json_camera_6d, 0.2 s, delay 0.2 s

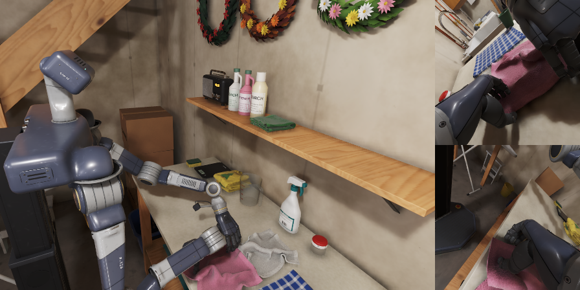R -100 458 947, -4 92 38, -57 -33 75, 44, tips 15 18 124, 21 76 126, 4 76 125, -12 77 121, -28 79 109. L 30 421 1047, -2 94 35, -54 -30 78, 43, tips 14 -18 124, 21 -76 125, 4 -76 125, -13 -77 122, -28 -79 109. Base. Camera 794, 3 -93 -37
{"right": {"position": [-0.100, 0.458, 0.947], "rotation": [-0.818, 0.190, -0.543, -0.574, -0.330, 0.749], "gripper": 0.044, "thumb": [0.015, 0.018, 0.124], "index": [0.021, 0.076, 0.126], "middle": [0.004, 0.076, 0.125], "ring": [-0.012, 0.077, 0.121], "little": [-0.028, 0.079, 0.109]}, "left": {"position": [0.030, 0.421, 1.047], "rotation": [-0.841, 0.176, -0.512, -0.541, -0.303, 0.784], "gripper": 0.043, "thumb": [0.014, -0.018, 0.124], "index": [0.021, -0.076, 0.125], "middle": [0.004, -0.076, 0.125], "ring": [-0.013, -0.077, 0.122], "little": [-0.028, -0.079, 0.109]}, "base": [0.000, 0.000, 0.000]}

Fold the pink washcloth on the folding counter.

{"right": {"position": [-0.100, 0.461, 0.948], "rotation": [-0.818, 0.188, -0.544, -0.574, -0.333, 0.748], "gripper": 0.045, "thumb": [0.015, 0.017, 0.124], "index": [0.021, 0.076, 0.126], "middle": [0.004, 0.076, 0.125], "ring": [-0.012, 0.078, 0.121], "little": [-0.028, 0.080, 0.109]}, "left": {"position": [0.031, 0.424, 1.049], "rotation": [-0.841, 0.176, -0.512, -0.541, -0.303, 0.785], "gripper": 0.043, "thumb": [0.015, -0.018, 0.124], "index": [0.021, -0.076, 0.125], "middle": [0.004, -0.076, 0.125], "ring": [-0.013, -0.076, 0.122], "little": [-0.027, -0.079, 0.109]}, "base": [0.000, 0.000, 0.000]}
